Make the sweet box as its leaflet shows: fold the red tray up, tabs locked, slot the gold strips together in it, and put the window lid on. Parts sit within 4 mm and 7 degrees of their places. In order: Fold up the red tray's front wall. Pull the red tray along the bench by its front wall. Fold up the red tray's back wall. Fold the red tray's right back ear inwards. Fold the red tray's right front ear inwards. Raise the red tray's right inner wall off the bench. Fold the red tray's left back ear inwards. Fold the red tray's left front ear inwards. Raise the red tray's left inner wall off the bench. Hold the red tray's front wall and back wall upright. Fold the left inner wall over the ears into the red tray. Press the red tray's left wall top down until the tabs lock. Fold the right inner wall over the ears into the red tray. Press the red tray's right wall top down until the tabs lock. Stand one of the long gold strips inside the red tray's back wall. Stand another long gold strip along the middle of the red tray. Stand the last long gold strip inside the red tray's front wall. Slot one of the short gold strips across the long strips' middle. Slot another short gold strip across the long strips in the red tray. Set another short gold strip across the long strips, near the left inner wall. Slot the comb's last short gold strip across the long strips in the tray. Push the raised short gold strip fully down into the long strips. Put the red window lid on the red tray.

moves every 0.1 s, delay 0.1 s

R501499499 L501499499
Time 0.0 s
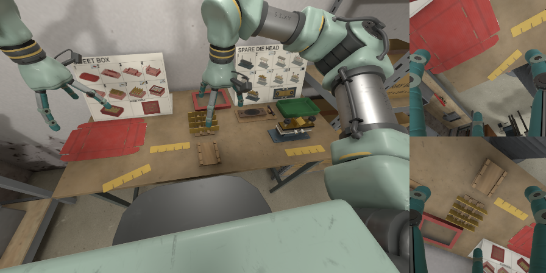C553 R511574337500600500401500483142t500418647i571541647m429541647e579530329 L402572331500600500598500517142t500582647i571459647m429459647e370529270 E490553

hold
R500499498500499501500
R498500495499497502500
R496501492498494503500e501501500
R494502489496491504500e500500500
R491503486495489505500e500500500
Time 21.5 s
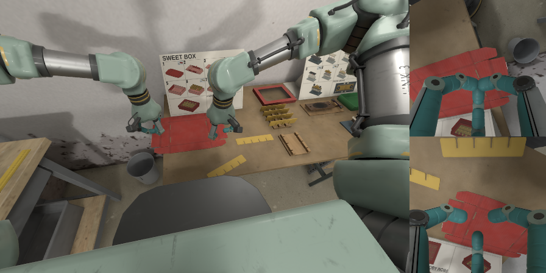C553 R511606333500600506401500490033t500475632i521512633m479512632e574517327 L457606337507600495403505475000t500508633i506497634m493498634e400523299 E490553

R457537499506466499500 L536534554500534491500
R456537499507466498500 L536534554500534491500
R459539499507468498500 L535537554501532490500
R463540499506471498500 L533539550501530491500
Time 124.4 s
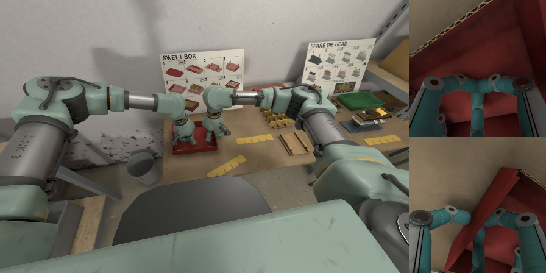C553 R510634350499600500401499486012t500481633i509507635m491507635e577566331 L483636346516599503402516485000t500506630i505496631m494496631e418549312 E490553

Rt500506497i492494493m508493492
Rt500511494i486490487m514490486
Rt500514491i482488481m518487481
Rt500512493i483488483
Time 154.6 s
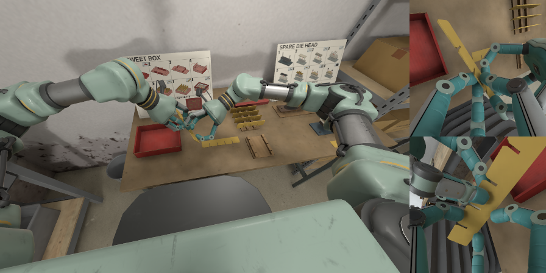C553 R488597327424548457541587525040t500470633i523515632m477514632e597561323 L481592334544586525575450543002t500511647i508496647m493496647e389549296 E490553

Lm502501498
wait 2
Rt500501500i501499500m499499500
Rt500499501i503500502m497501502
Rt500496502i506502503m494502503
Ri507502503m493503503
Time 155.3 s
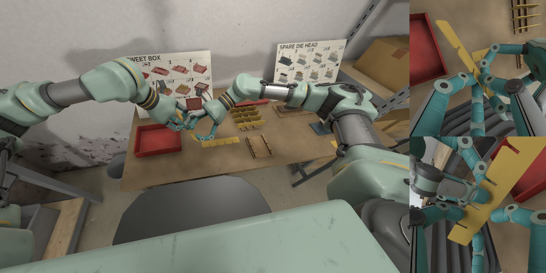C553 R488597327424549457542587525044t500469634i525515634m475515634e597561323 L481592334544586525575450543002t500510647i508495647m493495647e389549296 E490553

Rt500497501i505502502m495502502
hold
R503496501
R510491505
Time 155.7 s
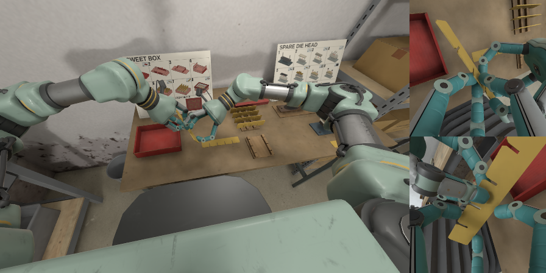C553 R488597327424548457541587525052t500466635i530517636m470517636e597561323 L481592334544587525575450543002t500510647i508495647m493495647e389549296 E490553

R521484511e509500495
R532477518e516499491
R533477518e515501491
R523483512
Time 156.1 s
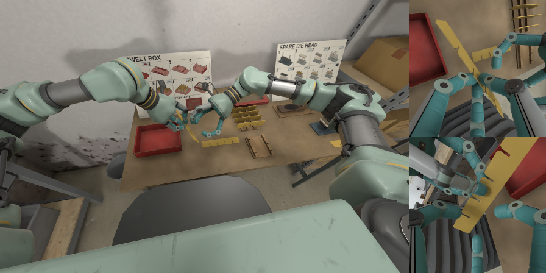C553 R497591332424549457541587525053t500466635i530517636m470517636e602560321 L481592334544586525575450543002t500510647i508495647m493495647e389549296 E490553

R511492504
hold
hold
hold
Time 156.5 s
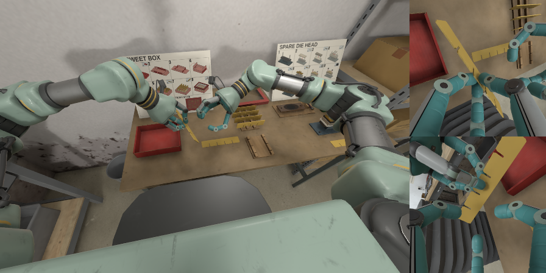C553 R499589334424548457541587525053t500466635i530517636m470517636e603560320 L481591334544587525575450543002t500510647i508495647m493495647e389549296 E490553

hold
hold
R510493497513493497500 L484506508490486502500
R520488494527486493500 L469514517481472504500
R529487492538479490500 L455520525475459507500
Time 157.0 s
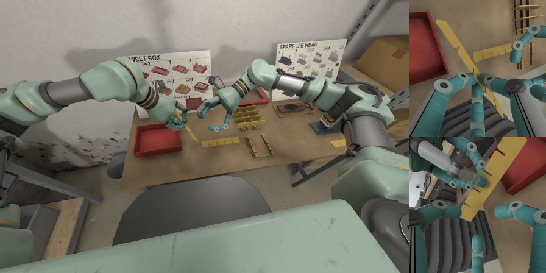C553 R502588333428555458542583537053t500466635i530517636m470517636e604557319 L477593336540589522570455555002t500510647i508495647m493495647e389547296 E490553

R533491490541475488500 L451522526474454509500
R534495490540471487500 L450522526476452511500
R535496490539468485500 L450522527478451512500
R535497491536465484500 L450522527481451514500
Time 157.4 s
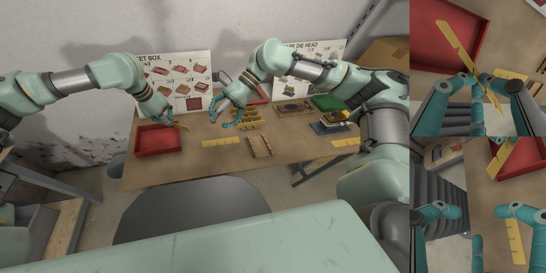C553 R514587331448580470533551580053t500466635i530517636m470517636e607547318 L460601345521597511533482593002t500510647i508495647m493495647e391541297 E490553

R535497491533463482500 L452524526484453515500
R534498491530461480500 L460532521489460513500
R534498490527460478500 L470537516493470510500
R534498490524459477500 L482531508496483507500
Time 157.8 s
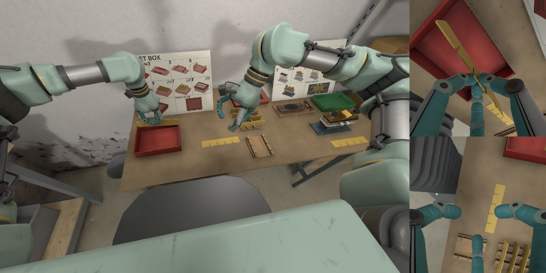C553 R526587329476596486500514599053t500466635i530517636m470517636e607539317 L446611352503600501488499599002t500510647i508495647m493495647e396540301 E490553

R532498490520461477500
R523498493513472482500 L497505500500498502500
R513498495507485489500
hold
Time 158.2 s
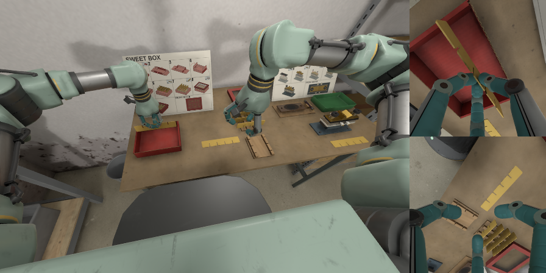C553 R535587327499600500467500594053t500466635i530517636m470517636e605533318 L444616353500600500481500598002t500510647i508495647m493495647e398542302 E490553

hold
hold
R499499499500500500500
hold
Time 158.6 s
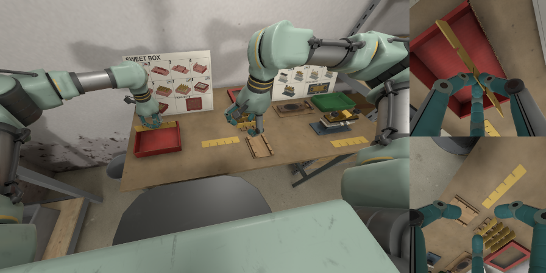C553 R535587327501600500466500594053t500466635i530517636m470517636e605533318 L444616353500600500481500598002t500510647i508495647m493495647e398542302 E490553

L500498498
R499499498
R499499498 L500498498
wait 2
L500499499502500500500e500500500
L500500499503500500500e500499500
L500503499
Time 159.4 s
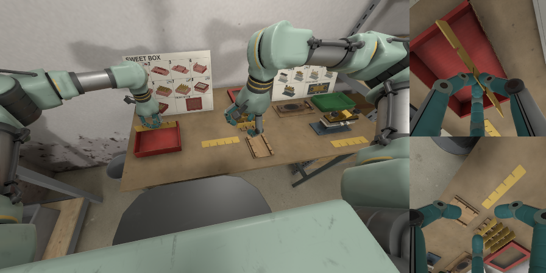C553 R535587327500600500466500594053t500466635i530517636m470517636e604533318 L444616353500600501481499598002t500510647i508495647m493495647e398542301 E490553

L500508499502500499500
L500515499
L500519499
L500521499
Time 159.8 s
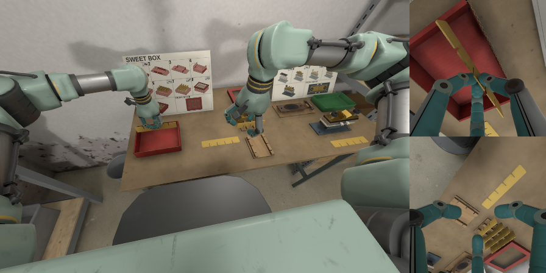C553 R535587327500600500466500594053t500466635i530517636m470517636e604533318 L444619354501600503481498598002t500510647i508495647m493495647e397544301 E490553

L500519499
L500515499
L500511499
L500506498
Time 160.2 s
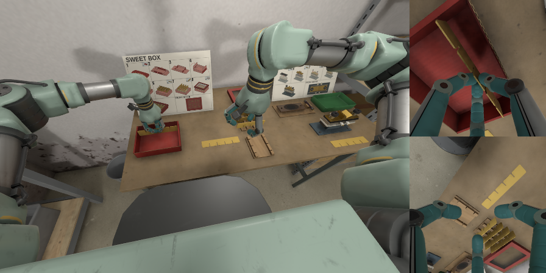C553 R535587327500600500466500594053t500466635i530517636m470517636e604533318 L444626354501600503481498598002t500510647i508495647m493495647e398548302 E490553

hold
L500500499
hold
L500499499
hold
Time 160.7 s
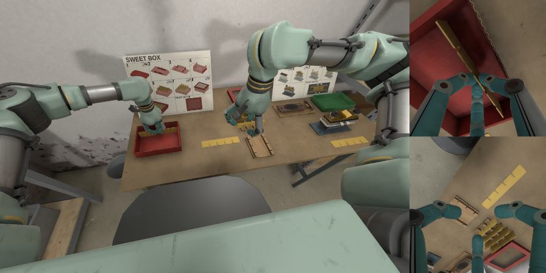C553 R535587327500600500466500594053t500466635i530517636m470517636e604533318 L444627354501600503481497598002t500510647i508495647m493495647e398549302 E490553

hold
L500499498500500501500
L499499498500501501500
hold
hold
